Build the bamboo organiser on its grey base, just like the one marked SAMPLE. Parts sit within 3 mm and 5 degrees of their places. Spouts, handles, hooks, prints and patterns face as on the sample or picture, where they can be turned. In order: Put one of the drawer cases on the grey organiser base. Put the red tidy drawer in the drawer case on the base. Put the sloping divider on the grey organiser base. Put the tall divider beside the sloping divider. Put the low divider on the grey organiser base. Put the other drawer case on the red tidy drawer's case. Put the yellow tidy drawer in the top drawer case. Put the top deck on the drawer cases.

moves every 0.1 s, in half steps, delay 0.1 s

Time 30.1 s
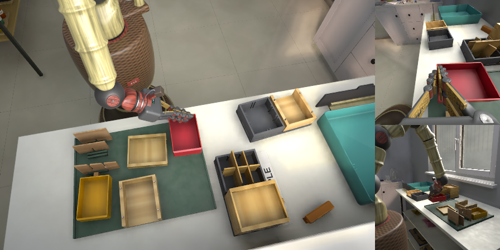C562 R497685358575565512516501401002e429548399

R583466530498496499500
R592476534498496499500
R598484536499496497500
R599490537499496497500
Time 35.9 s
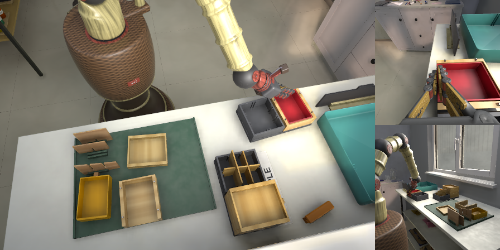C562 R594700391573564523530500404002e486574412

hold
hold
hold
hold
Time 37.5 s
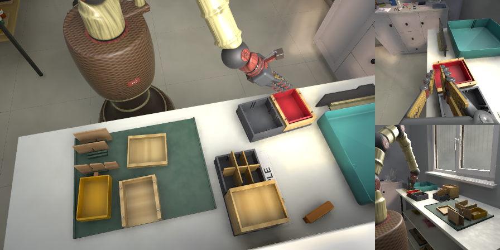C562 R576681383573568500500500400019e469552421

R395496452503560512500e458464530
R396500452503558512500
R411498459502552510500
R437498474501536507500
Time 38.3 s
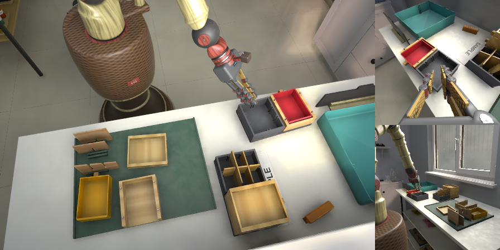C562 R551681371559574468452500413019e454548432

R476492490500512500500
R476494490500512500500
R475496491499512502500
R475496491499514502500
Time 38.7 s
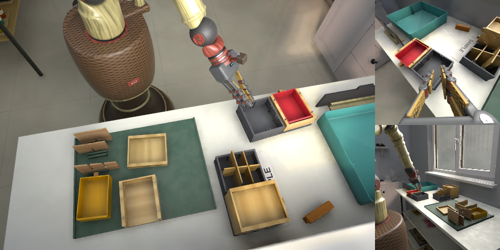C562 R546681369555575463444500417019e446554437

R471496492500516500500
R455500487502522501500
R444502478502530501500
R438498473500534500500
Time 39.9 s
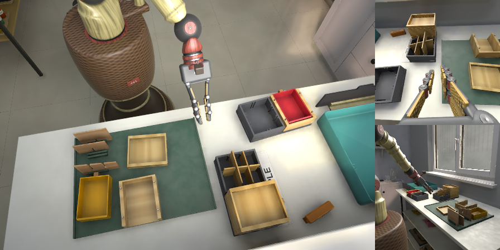C562 R501679348507572431400501491019e427570449

R389498455497562503500
R389496455497564503500
R386498456497564503500
R387496455497564503500
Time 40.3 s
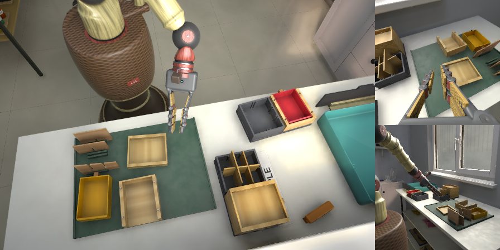C562 R480679339476570433406500534019e431572444

R389498455496562505500
R388496457496562505500
R388498457496562505500
R388496457497562503500
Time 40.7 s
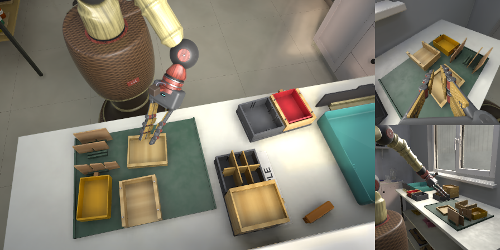C562 R461678331452568445425500566019e435574433

R390498458498562504500
R391498459500562504500
R401500461499558506500
R414504467500548504500
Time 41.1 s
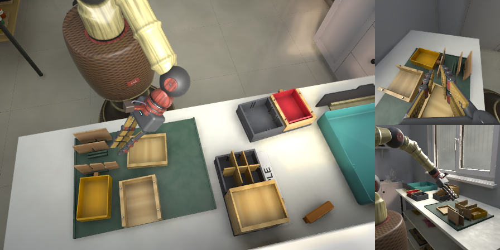C562 R437677321430566472463500593019e437579417

R434510476498536504500
R457512488499522502500
R477512497499512502500
hold
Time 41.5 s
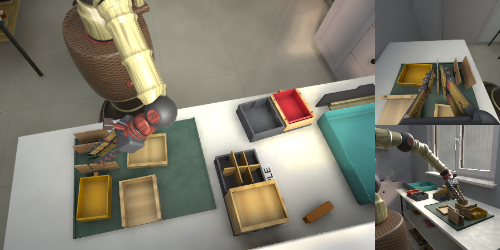C562 R428680317425565485481499598019e437583409

hold
hold
hold
R492504499
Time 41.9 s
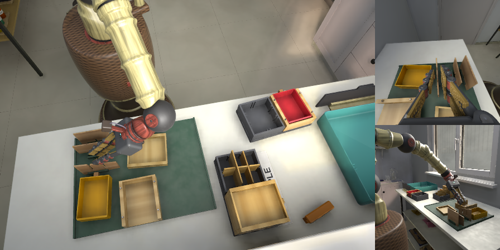C562 R427680317425564486481500598019e437583408

R486514498500498500500
R478528499
R478536499
R480540500
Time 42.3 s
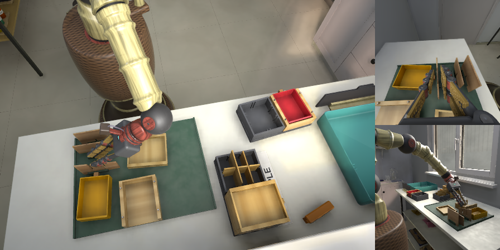C562 R424686317425564486481500598019e437585407

R486540498
R489532500
R493524501
R497512501
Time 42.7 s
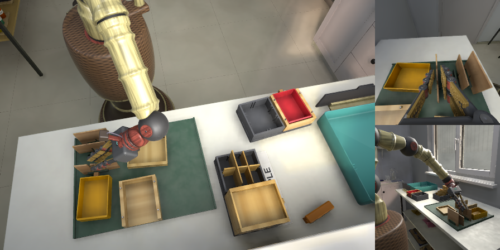C562 R422693316425564486481500598019e437588405

hold
hold
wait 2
R497496503502500501481
hold
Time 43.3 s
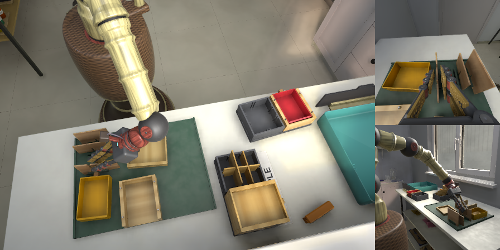C562 R422694316425564486481499598019e437589404

R499498502500500500500
R499498502
hold
hold
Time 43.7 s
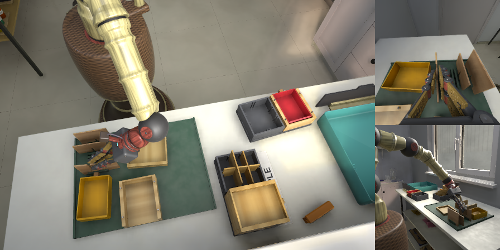C562 R422694316425564486481499598004e437589404

hold
hold
R499494502
R499486502
R499476502
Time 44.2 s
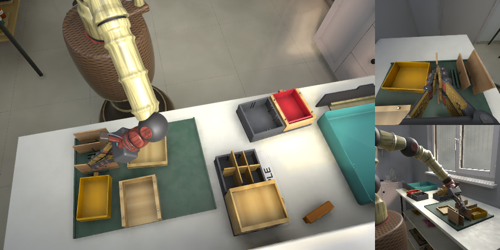C562 R422693316425564486481499598003e437588405

R501458503
R505444504500498500500
R524442510500490500500
R547448518500484500500
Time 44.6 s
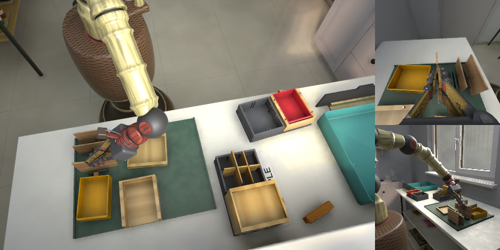C562 R422685317425564485479499598003e436583408

R569460526500478500500e517482540
R585470531500472500500e521486542
R594482535502468501500e522488545
R603484534500466500500
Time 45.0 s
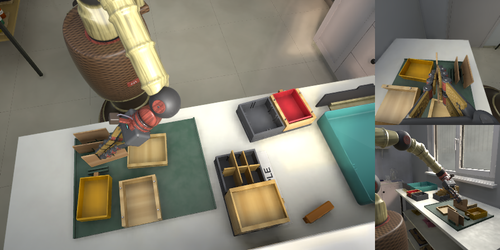C562 R437678322428564472463499593003e439578418

R606494538501464498500
R608494537501462498500
R606494538501462498500
R606494538501464498500
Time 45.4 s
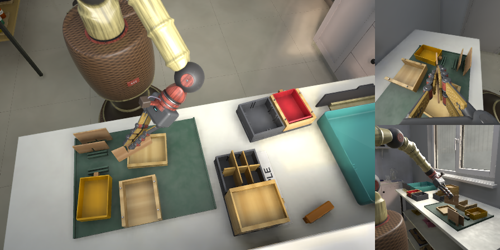C562 R462677330439564453438499578003e443575427

R608494539501464498500
R608494537501464498500
R608492537501462498500
R607492536501462498500
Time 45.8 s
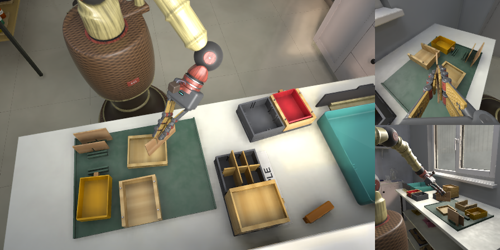C562 R481676337451564441422499563003e446574434

R606492538501462498500
R608494539501462498500
R608492537501462498500
R608492537501462498500
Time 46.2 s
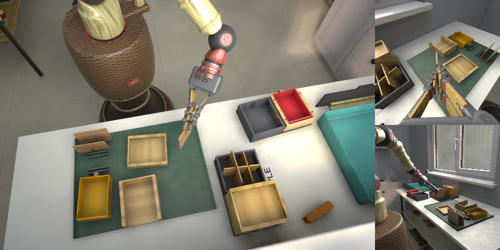C562 R506675345470564429407499538003e450573439

R608492537501462498500
R608492537501462498500
R608492537501462498500
R608490537501462498500
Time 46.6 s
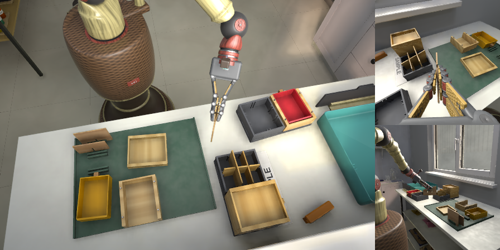C562 R525675352487565425401499516003e454573442

R608492539501462498500
R608492539501462498500
R607494536499462497500
R601500533501464498500
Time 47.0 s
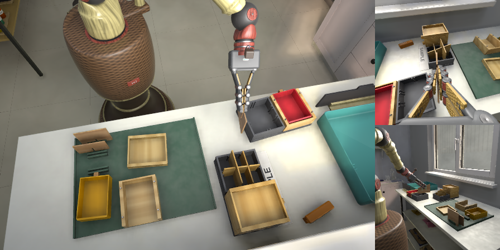C562 R550674361509565424401499487003e459573444

R582514527501470498500
R563524521501478498500
R532530512501486498500
R513524506
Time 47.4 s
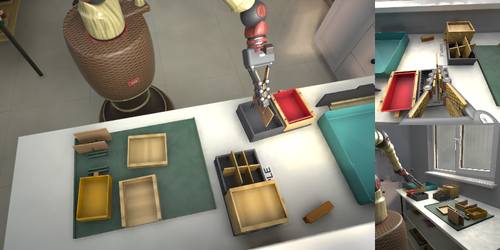C562 R564678366520565427404499473003e465577444

R500510500
hold
hold
hold
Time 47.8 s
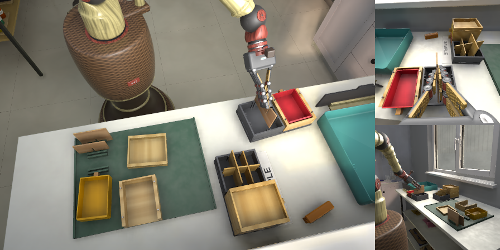C562 R565681366522565428404500471003e465577444

hold
R496496498
hold
hold
R496496500
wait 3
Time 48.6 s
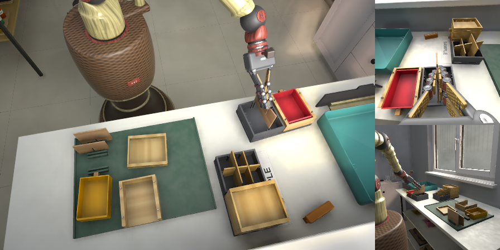C562 R564681366522565428404500471003e465577444

R498498499
R499500497497500501500
R499502497
R499504497
R498506499
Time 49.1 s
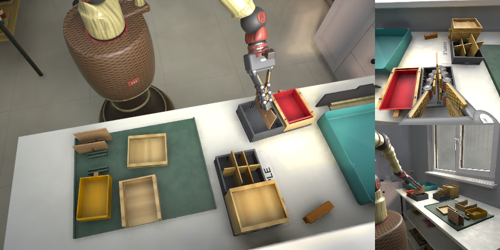C562 R565682365521565427404499471003e466579443

R497508501
R497508501
R497506501
R497506501
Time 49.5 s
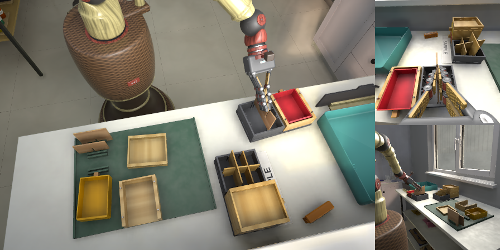C562 R565684365521565427404499471003e467580443

R497508501
R497508501
R497508501
R497506501
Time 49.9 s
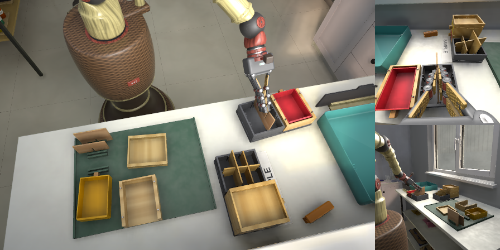C562 R565687365521565427404499471003e467581443

R497506501
R497508501
R496508500
R496510500
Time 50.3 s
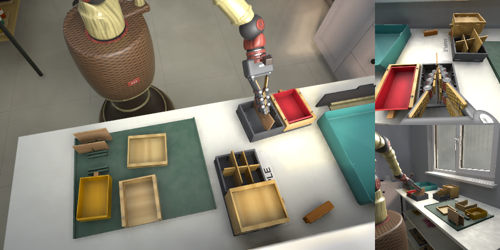C562 R565689365521565427404499471003e468582443

R498508499
R497508501
R497506501
R497506501
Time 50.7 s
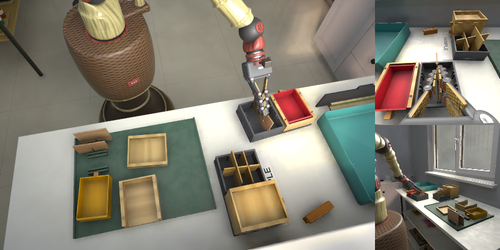C562 R565691365521565427404499471003e469584442

R497506501
Re504522500
hold
R496498500500500500500
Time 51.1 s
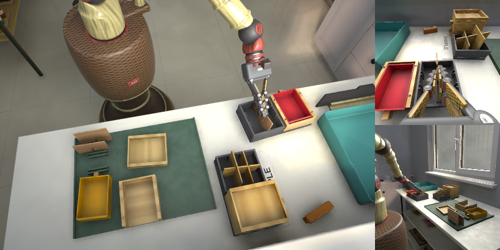C562 R565693365521565427404499471003e469585442

hold
hold
R498496499500500500511
hold
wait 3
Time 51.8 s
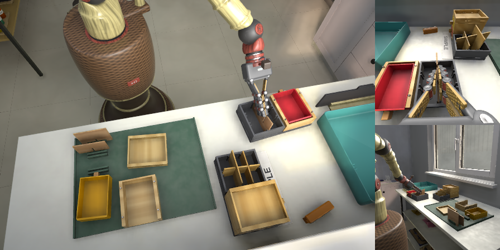C562 R565693365521565427404499471011e469585442

R497496501
hold
hold
R497490501
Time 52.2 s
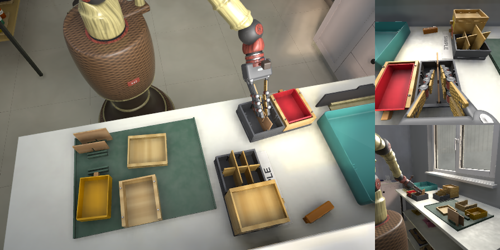C562 R565693365521565427404499471017e469585442

R497482503
R496464505
R494444508
R498432519e488470512
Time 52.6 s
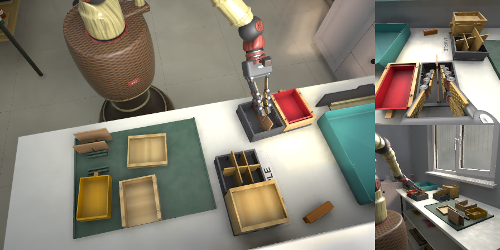C562 R564685366522564427404499471017e467582443

R508428536e492476518
R525450557502500501500
R544480574
R554510585504502502500
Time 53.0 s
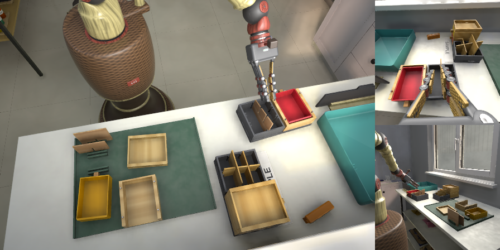C562 R569677376522565427404499471017e466578448

R559524589504502500500
R559526589504500500500
R555530590
R550534581503500499500
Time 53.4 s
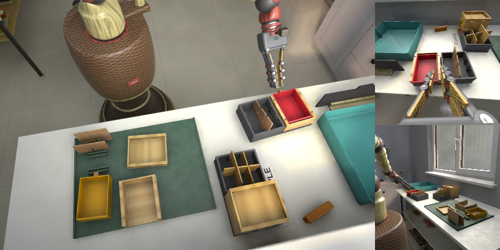C562 R583684396520567428404499472017e477583454

R543546567
R531556549503500499500
R520560533503498499500
R511558520
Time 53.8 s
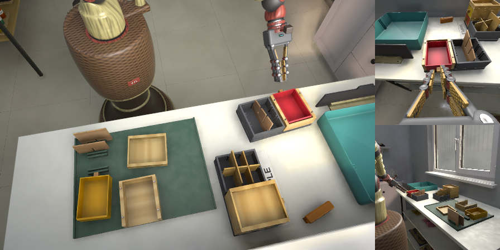C562 R589694405520568429404499472017e485591458

R504554511
R501544503
R500528496
R500510491
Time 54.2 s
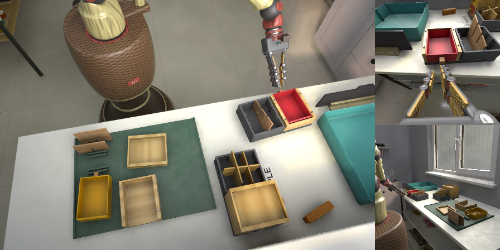C562 R590705406521568430404500472017e488597458

R500500489
R500496491
R500494491
R500494491
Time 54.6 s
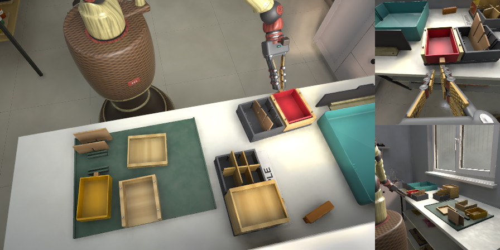C562 R590705403521568430404500472017e489598457

R500496491
hold
hold
hold
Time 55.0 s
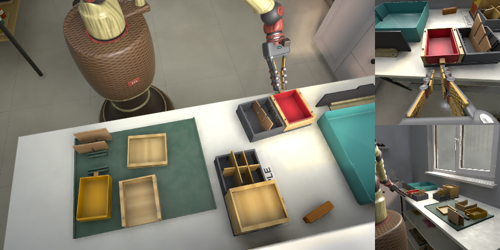C562 R591705403521568430404500471017e489598457

R494492508500500500503
R491486520500500500503
R487470529500500500503
R481454529500502500503
R457448507500510500500
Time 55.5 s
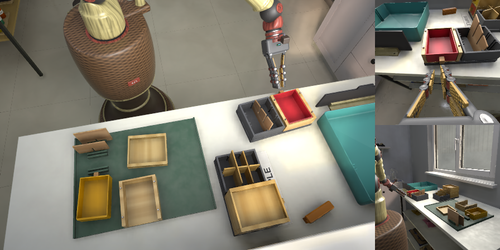C562 R589702407521568430404500471019e486594459

R429454482500520500500
R404466464500528500500
R394472458500532500500
R388478457499534502500
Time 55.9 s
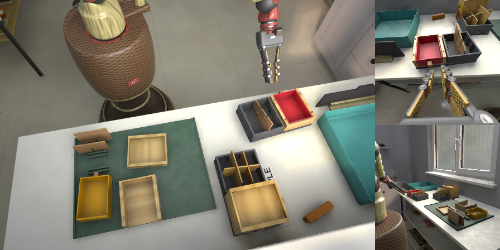C562 R572693402510568427401501487020e479586457

R385482458499534502500
R383484457497534501500
R383482457497536501500
R382482455499536502500
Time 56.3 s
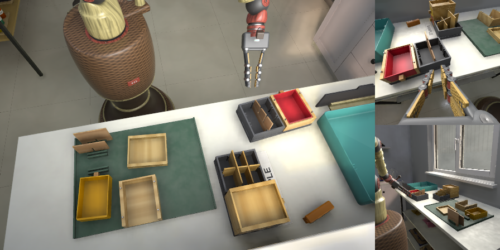C562 R550690393493567426400501510020e471580454

R384482456499536502500
R381482457499536502500
R383482457499536502500
R383482457499534502500
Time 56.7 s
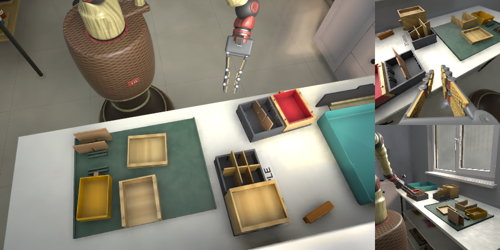C562 R530687386478567429405500530020e463574450

R383482457499534502500
R383480457499536502500
R383480457499536502500
R383482457498536504500
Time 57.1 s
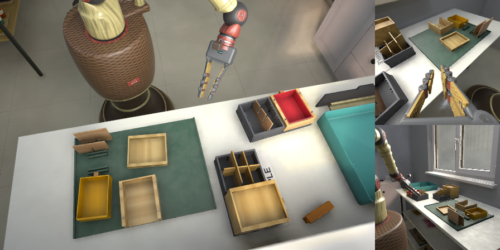C562 R505684376460567437416500554020e455570446

R382482459498534504500
R382482459499534502500
R385480458497534501500
R385480458497536501500
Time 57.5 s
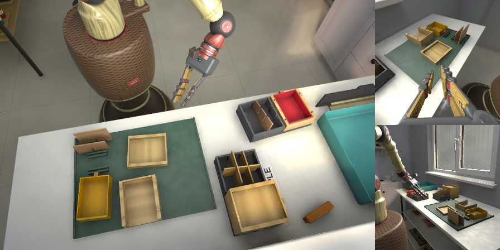C562 R482681368447566447430500571020e448566442

R385482458499536502500
R383482457499534502500
R383482457499534502500
R385480458499534502500
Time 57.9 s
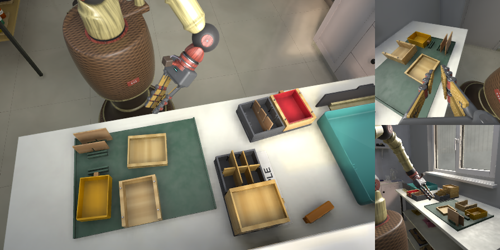C562 R460678359435566461449500586020e442564436

R385480458498534504500
R384482460498534504500
R388484462499532502500
R402488465499528502500
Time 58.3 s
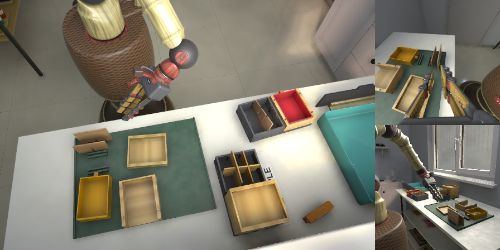C562 R440675352428565475467500594020e436563430

R419496471499524502500
R445504480499516502500
R468508488499508502500
R486506498
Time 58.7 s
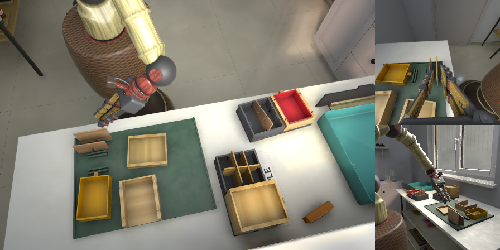C562 R426675346425565486481500598020e434564425

hold
Re495530511
hold
hold
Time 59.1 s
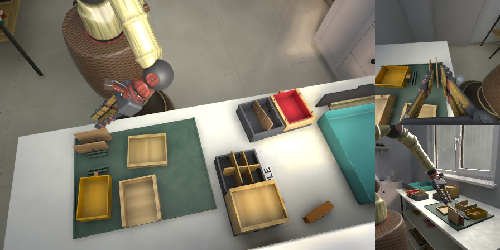C562 R425675346425564486481500598020e433566426

hold
Re499518502
Re499518502
hold
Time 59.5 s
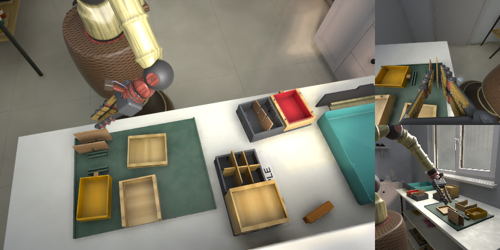C562 R425676346424564486481500598020e433566426

R497500501
R494508499
R488518497
R482530496
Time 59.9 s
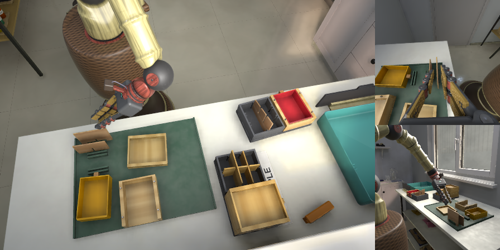C562 R425677346425564486481500598020e433567425

R480538496
R481542498499498502500
R486540498
R489534500500500500500
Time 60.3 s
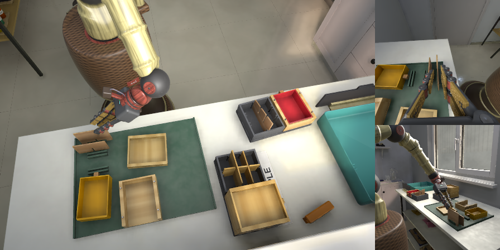C562 R422685345424563486481500598020e434571422

R494526499
R496512500
hold
hold
